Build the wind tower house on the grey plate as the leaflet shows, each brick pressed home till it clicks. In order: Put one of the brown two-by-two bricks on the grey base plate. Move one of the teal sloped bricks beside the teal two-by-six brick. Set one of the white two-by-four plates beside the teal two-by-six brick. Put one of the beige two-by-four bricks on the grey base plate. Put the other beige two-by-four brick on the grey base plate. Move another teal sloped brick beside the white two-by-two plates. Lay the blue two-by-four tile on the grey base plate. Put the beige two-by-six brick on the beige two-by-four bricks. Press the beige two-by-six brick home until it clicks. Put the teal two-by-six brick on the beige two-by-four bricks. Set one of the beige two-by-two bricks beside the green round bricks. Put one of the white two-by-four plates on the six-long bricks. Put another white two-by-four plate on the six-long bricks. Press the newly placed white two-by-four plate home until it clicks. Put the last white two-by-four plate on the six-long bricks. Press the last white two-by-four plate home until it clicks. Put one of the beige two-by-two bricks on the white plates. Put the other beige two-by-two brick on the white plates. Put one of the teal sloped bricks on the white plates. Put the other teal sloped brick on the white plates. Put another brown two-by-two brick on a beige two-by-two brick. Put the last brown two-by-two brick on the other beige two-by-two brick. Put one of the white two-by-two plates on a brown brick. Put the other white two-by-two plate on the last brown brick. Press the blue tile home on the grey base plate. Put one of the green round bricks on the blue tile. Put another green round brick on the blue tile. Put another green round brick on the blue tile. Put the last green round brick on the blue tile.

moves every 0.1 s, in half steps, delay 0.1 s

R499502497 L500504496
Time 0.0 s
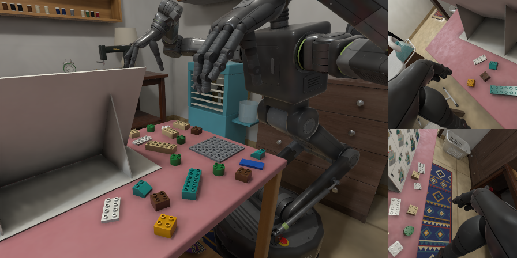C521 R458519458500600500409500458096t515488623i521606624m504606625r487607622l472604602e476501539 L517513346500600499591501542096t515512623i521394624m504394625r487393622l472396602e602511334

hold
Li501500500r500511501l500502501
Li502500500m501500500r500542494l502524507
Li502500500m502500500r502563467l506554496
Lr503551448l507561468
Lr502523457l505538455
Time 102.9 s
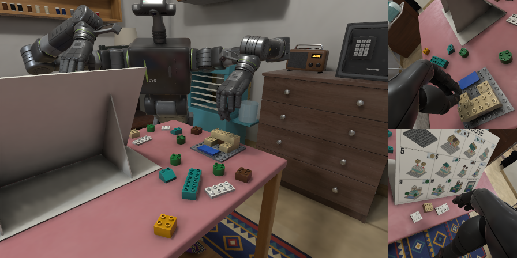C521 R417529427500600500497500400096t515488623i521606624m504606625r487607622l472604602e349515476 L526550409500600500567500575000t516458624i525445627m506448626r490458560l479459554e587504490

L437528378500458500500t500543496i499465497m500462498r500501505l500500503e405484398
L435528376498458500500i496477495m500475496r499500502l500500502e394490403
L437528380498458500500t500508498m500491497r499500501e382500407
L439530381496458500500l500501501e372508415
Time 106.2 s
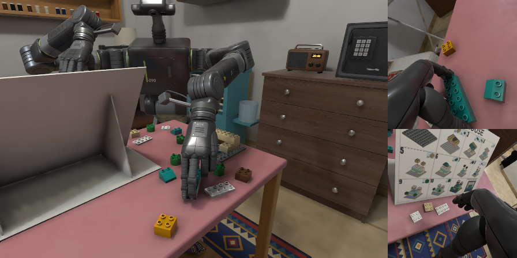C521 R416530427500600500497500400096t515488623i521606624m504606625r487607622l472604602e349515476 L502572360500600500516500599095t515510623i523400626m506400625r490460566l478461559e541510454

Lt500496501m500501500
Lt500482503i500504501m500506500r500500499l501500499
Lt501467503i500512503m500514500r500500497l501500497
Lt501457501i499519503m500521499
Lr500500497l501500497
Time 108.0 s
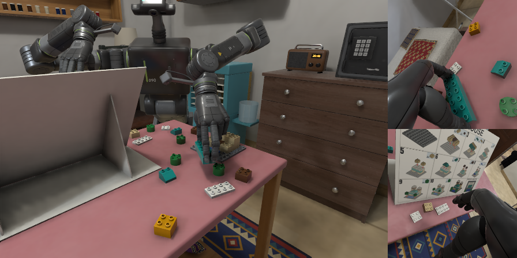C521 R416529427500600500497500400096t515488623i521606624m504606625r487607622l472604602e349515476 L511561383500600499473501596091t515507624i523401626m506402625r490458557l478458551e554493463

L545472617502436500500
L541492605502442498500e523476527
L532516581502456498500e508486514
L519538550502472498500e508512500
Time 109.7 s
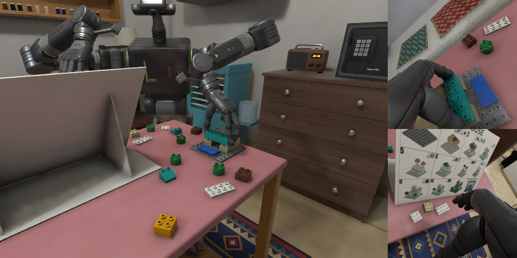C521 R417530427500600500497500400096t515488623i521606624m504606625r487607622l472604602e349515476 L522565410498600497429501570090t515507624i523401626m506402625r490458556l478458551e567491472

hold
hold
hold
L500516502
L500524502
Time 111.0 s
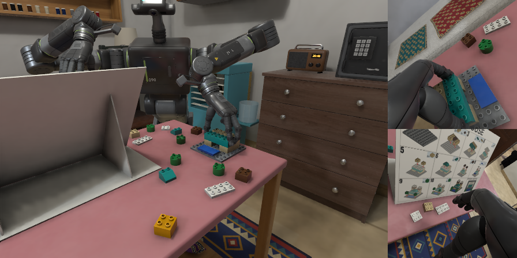C521 R416530427500600500497500400096t515488623i521606624m504606625r487607622l472604602e349515476 L522566410497600495428502570091t513508624i523401626m506403625r490458556l478458551e567493472

L502516504
L500508504
L500502504t502467502i500512502m500515500r500499500
L500500504t500489502i500504501m500505500
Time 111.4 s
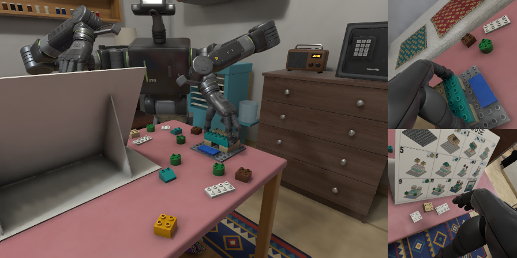C521 R416530427500600500497500400096t515488623i521606624m504606625r487607622l472604602e349515476 L522566410498600496429501570091t514508624i523401626m506402625r490458556l478458551e567493472

Lt500501500i500499500m500499500r500501500
Lt500501500i500499500r500501500
Lt500501500i500499500m500498500
L500502502t500501500i500499500m500498500
Lt500503499m500496500
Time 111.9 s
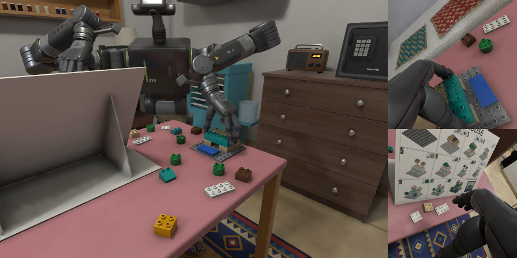C521 R416529427500600500497500400096t515488623i521606624m504606625r487607622l472604602e349515476 L522566410498600496429501570096t514511623i523399626m506400625r490458556l478458551e567493472

Lm500497500
Lm500497500r500500501l500500501
Lt501500500i500498499m500496500r500500503l501502503
Li500497499r500501504l501502505
Li501496499r500501507l500501503
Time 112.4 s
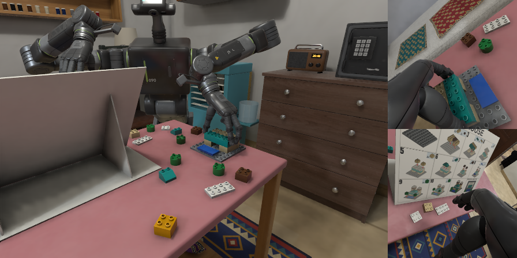C521 R416529427500600500497500400096t515488623i521606624m504606625r487607622l472604602e349515476 L522566410497600496429501570096t514514622i523399626m506396625r490458557l478458551e567493472

Ll501502503
Lt500499500r500500504l501502503
hold
Lr500500502l500500502
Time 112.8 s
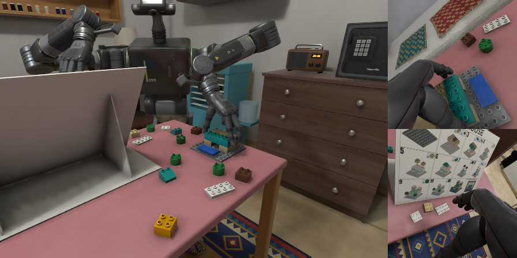C521 R416530427500600500497500400096t515488623i521606624m504606625r487607622l472604602e349515476 L522566410497600496429501570096t515513623i524395625m506393625r490460564l479461557e567493472

Li500499500
hold
Ll500499501
hold
Ll500500501
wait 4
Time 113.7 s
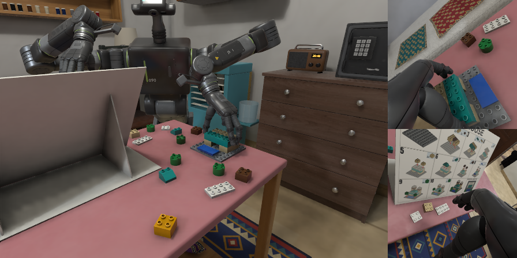C521 R416530427500600500497500400096t515488623i521606624m504606625r487607622l472604602e349515476 L522566410497600496429501570096t515512623i524394624m506393625r490460566l479461560e567493472

hold
L500498502
L500486502
L500476502
L500480502e498484506
hold
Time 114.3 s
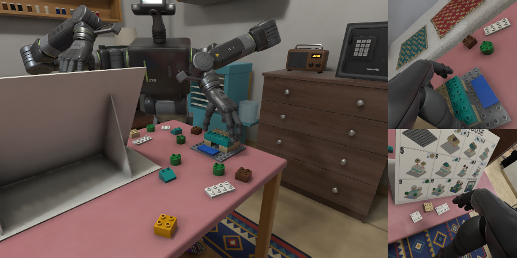C521 R416530427500600500497500400096t515488623i521606624m504606625r487607622l472604602e349515476 L522563410497600496429501570096t515512623i524394624m506393625r490460566l479461560e568492473

hold
hold
hold
hold
hold
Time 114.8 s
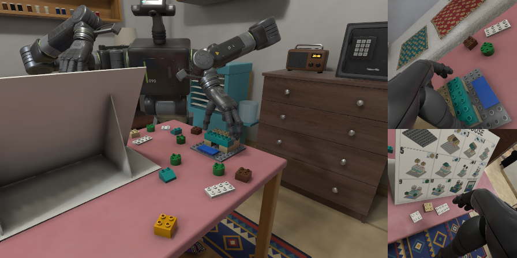C521 R416530427500600500497500400096t515488623i521606624m504606625r487607622l472604602e349515476 L522562410497600496429501570096t515512623i524394624m506393625r490460566l479461560e568490473

R502504502500500498500
R506506506502500496500e496494504
R512510512504498492500e496492506
R520512516508498486500e492492508
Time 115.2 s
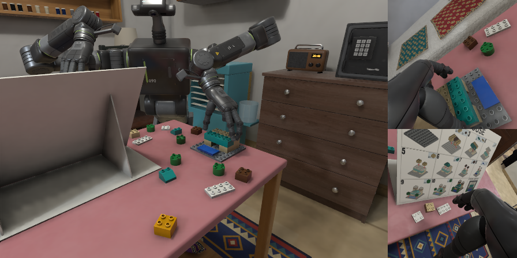C521 R417530427502600501497501400096t515488623i521606624m504606625r487607622l472604602e349515476 L522562410498600497429501570096t515512623i524394624m506393625r490460566l479461560e567490473

R527518521512498482500e494494506
R531520525515498476500e490494510
R537520533517498472500e486492514
R541518539521500465500e486490516
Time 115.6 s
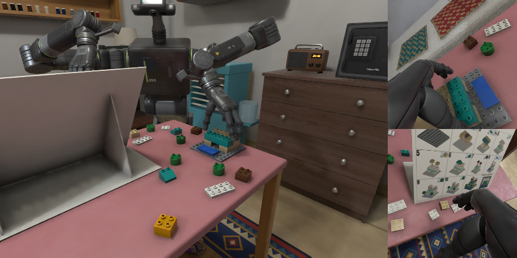C521 R424534432516598510499510401096t515488623i521606624m504606625r487607622l472604602e347514478 L522563410498600497429501570096t515512623i524394624m506393625r490460566l479461560e567490473

R545518547527504461500e484490518
R549516551533508455500e482492520
R551508557539512451500e481490524
R551498559545516447500e481490526
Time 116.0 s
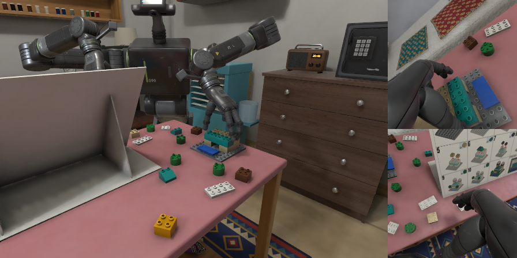C521 R434536442543586528502530405096t515488623i521606624m504606625r487607622l472604602e344513482 L522562410497600496429501570096t515512623i524394624m506393625r490460566l479461560e567490473

R549486559553522443500e479490531
R547474555559528441500e477490533
R545460543565534438500e479494531
R539446529570540434500e481492532
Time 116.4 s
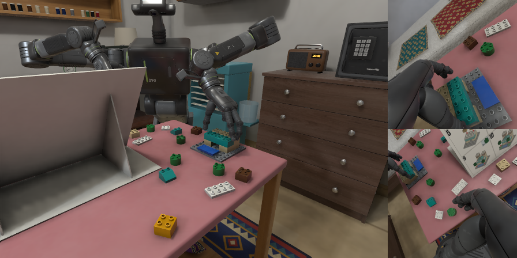C521 R445532453573554542505557418096t515488623i521606624m504606625r487607622l472604602e339511488 L522562410498600496429501570096t515512623i524394624m506393625r490460566l479461560e567490473

R530432511574544434500e477494535
R518418494578548434500e479492535
R507408474584550432500e485492528
R495404456586550432500e489490524
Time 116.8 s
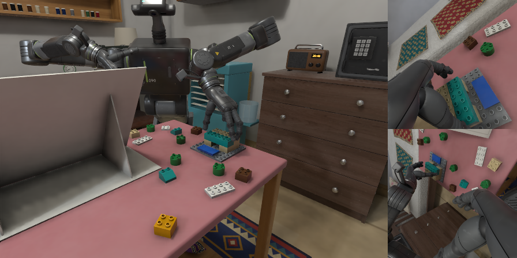C521 R452514454596487523522588459096t515488623i521606624m504606625r487607622l472604602e335510495 L522562410498600496429501570096t515512623i524394624m506393625r490460566l479461560e567490473

R481408442586550434500e491488522
R466414431588550432500e492488520
R452428425590548432500e490492520
R438448419592548432500e490492520
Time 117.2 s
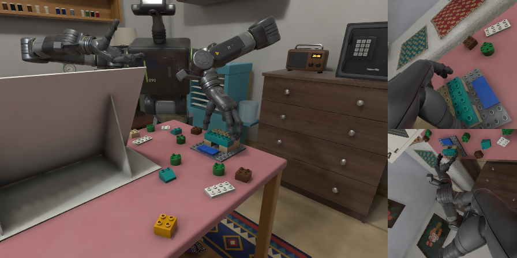C521 R447494440578446469557582500096t515488623i521606624m504606625r487607622l472604602e333507500 L522562410498600496429501570096t515512623i524394624m506393625r490460566l479461560e567490473

R426470418594548432500e492488520
R420492422594546432500e492486520
R416512432592546432500e492490518
R413532442590546432500e492492518
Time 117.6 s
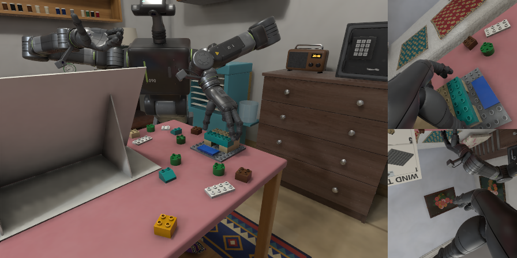C521 R430489421533459415591537517096t515488623i521606624m504606625r487607622l472604602e331506504 L522562410498600496429501570096t515512623i524394624m506393625r490460566l479461560e567490473

R415550458588546436500e492494518
R419562472586546438500e494492518 Le498494502
R428576490585544440500e496494518
R438580504579544444500e496492516
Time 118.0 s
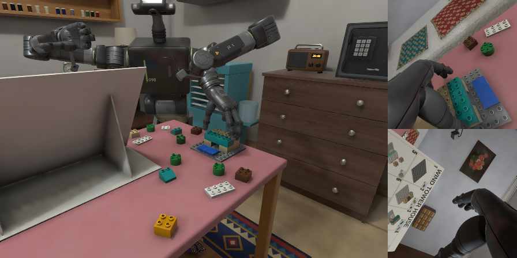C521 R411501412494514401599488493096t515488623i521606624m504606625r487607622l472604602e329505509 L522562410497600496429501570096t515512623i524394624m506393625r490460566l479461560e567489473

R446578517575542448500e496494516
R455576531571542452500e496494514
R463574541569540456500e498496512 Le502506498
R471568549565538462500e498494510
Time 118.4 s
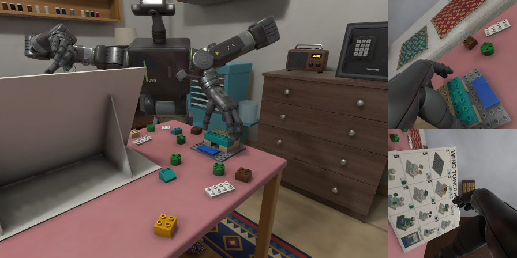C521 R400519417483565426582468453096t515488623i521606624m504606625r487607622l472604602e328505512 L522562410498600496429501570096t515512623i524394624m506393625r490460566l479461560e567490473

R479562553561534466500e498494510
R485552556555532471500
R489546556549528475500
R493538554543524479500
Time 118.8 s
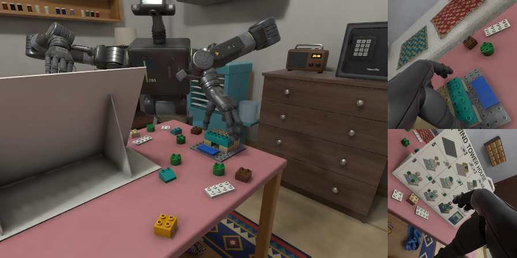C521 R396532429488592463560477424096t515488623i521606624m504606625r487607622l472604602e327504515 L522562410498600496429501570096t515512623i524394624m506393625r490460566l479461560e567491473

R495532550540522483500
R499524544534518485500e502494502
R501518536530514489500e500490502
R501512530522512491500e500494502
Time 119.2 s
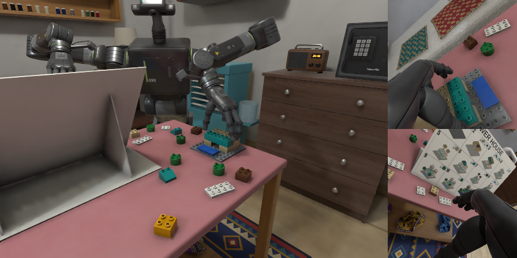C521 R395539439497599490547492412096t515488623i521606624m504606625r487607622l472604602e327505517 L522562410498600496429501570096t515512623i524394624m506393625r490460566l479461560e567490473

R501510522516508496500e500496500
R500506514508504498500
R500502506504502500500
hold
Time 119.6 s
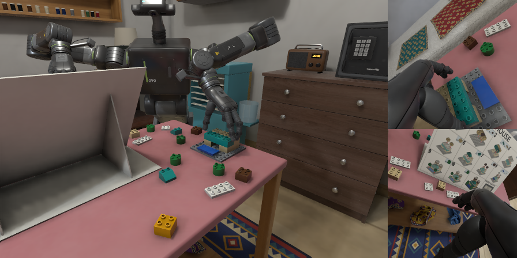C521 R395540443500600500542500409096t515488623i521606624m504606625r487607622l472604602e327505518 L522562410498600496429501570096t515512623i524394624m506393625r490460566l479461560e567491473

hold
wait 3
R502504504
hold
hold
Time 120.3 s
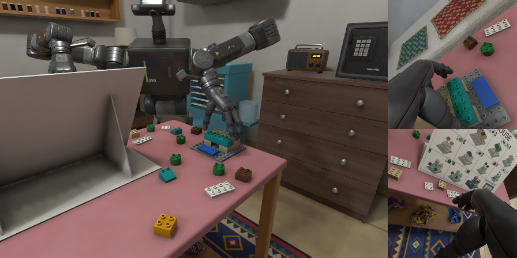C521 R395540443500600500542500409096t515488623i521606624m504606625r487607622l472604602e327505518 L522562410498600496429501570096t515512623i524394624m506393625r490460566l479461560e567491473

hold
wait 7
L490484506500506500500
L472470511500518500500t500491502i500506501m500503500
L439472522500540498500t500486502i500511501m500509500
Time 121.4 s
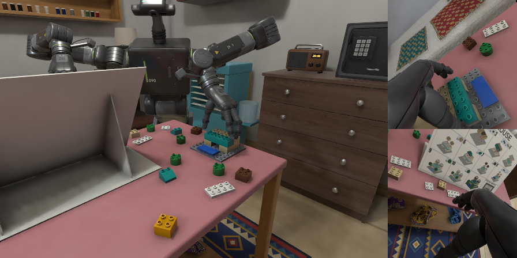C521 R395540443500600500542500409096t515488623i521606624m504606625r487607622l472604602e327505518 L521560411497600497431501572096t515512623i524394624m506394625r490460566l479461560e567490473

L411490532500560498500t500484501i500514501m500512500e486486496
L393502539500570498500t500488500i500512500m500512500e478484491
L385506541500574498500t500490500i500512500m501512500e476486487
L385506541500576498500t500492500i500511500m501512500
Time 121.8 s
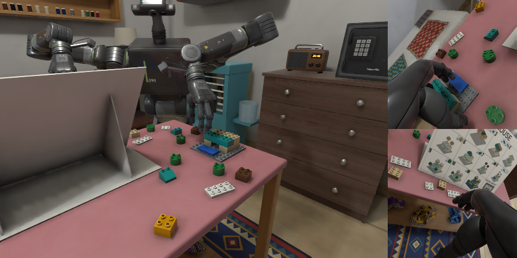C521 R395540443500600500542500409096t515488623i521606624m504606625r487607622l472604602e327505518 L502558417498600498466502594070t515494624i524411626m506407625r490460566l479461560e565487473

L387508541500576498500t500492500i500505500m500512500
L385506541500576500500i500505500m500505500e465496479
L387506539500574500500m500505500
L385504541502576500500t501497500i500503500m500502500r500500499
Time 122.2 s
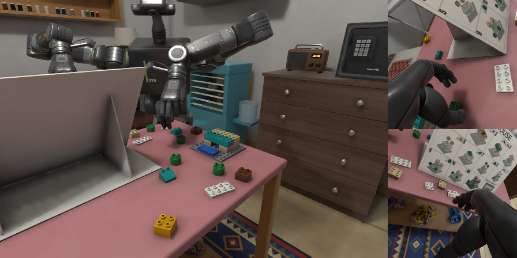C521 R395540443500600500542500409096t515488623i521606624m504606625r487607622l472604602e327504518 L479559425499600499519502598051t515485624i524420626m506419625r490460566l479461560e559487468

L387506541502576500500t501486498i499508499m500508499r500500497l500499498
L389508539502574500500t500498500i500502500m500502500r499500500l501500500e441502471
L399512534500566502500t500503500i500499500r500500501e441502473
L425524526500550502500l500500501
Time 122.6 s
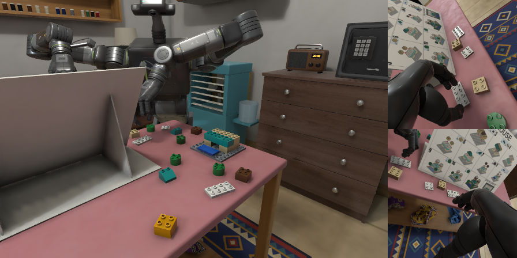C521 R395540443500600500542500409096t515488623i521606624m504606625r487607622l472604602e327504518 L456560433501600500565500576039t515479624i523425625m506424625r490460565l479461559e548487462

L456534515500530502500m500499500
L484528506m500499500
L498514502
hold
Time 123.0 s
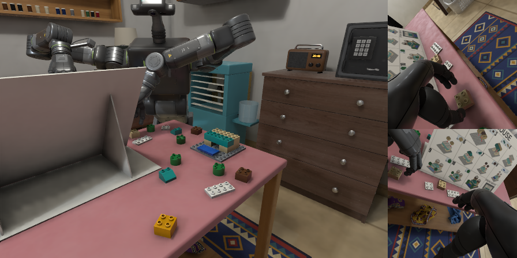C521 R395540443500600500542500409096t515488623i521606624m504606625r487607622l472604602e327504518 L448565435500600500578500562046t515484624i524422625m507422625r490459566l478461560e541490458

hold
hold
L502518502
L502534502
L502538502
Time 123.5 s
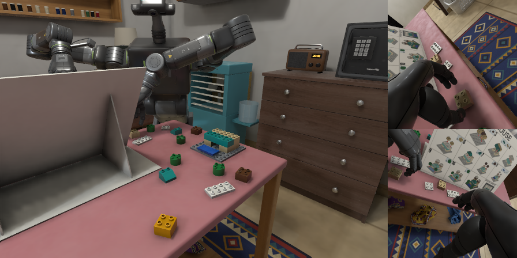C521 R395540444500600500542500409096t515488623i521606624m504606625r487607622l472604602e327504518 L448566435500600500578500562047t515484624i524422625m507422625r490459566l478461560e541491458

L502530500500500500500
L502518502
hold
R502500502
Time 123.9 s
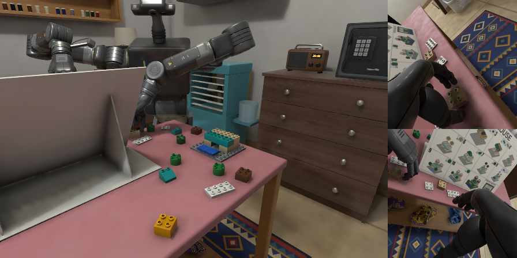C521 R395540443500600500542500409096t515488623i521606624m504606625r487607622l472604602e327504518 L448572435500600500578500562047t515484624i524422625m507422625r490459566l478461560e541496456

Lt500497500i500503500m500503500
Lt500495500i500505500m500505500
Li500505500m500505500
Lt500496500i500505500m500505500
Lt500496500i500505500m500505500
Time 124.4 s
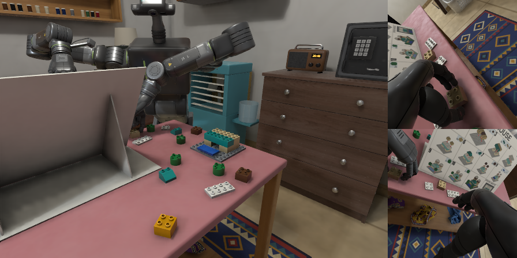C521 R395540443500600500542500409096t515488623i521606624m504606625r487607622l472604602e327504518 L448572436500600500578500562038t515480624i524427625m507427625r490459566l478461560e541496456

Li500505500m500505500
Lt500496500i500505500m500505500
Lt500496500i500505500m500505500
Lt499500500i500501500m500501500
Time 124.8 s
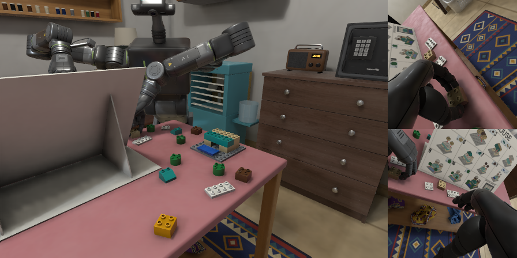C521 R395540443500600500542500409096t515488623i521606624m504606625r487607622l472604602e327504518 L448572436500600500578500562030t515477624i524432625m507432625r490459566l478461560e541496456

Lt501486497i499506498m499506498r500500499l500500499
Lt502472491i498512496m499512495r500500497l501500497
Lt504463485i498517494m499516492
Lt504465486r500500497l501499497
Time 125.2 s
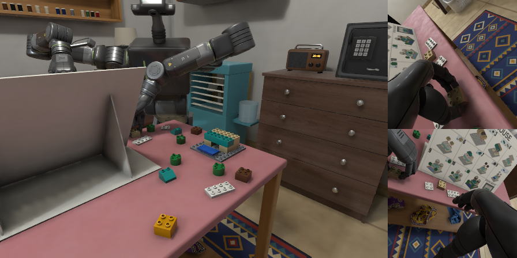C521 R395540443500600500542500409096t515488623i521606624m504606625r487607622l472604602e327504518 L448572436500600500578500562027t515476624i524434625m506433625r490459566l478461559e541496456

Lt504465486i498519493m499518492r500500497l501500498
Ll500500498
Lr499500497l500500498
hold
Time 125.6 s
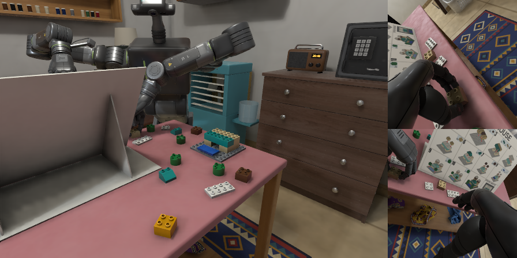C521 R395540443500600500542500409096t515488623i521606624m504606625r487607622l472604602e327504518 L448572436500600500578500562025t515474624i524434625m505434625r491460561l479460555e541496456

Li497519494r500499497l500499498
L500488500
L502464500
L506432498r499499498l500499498e508450520
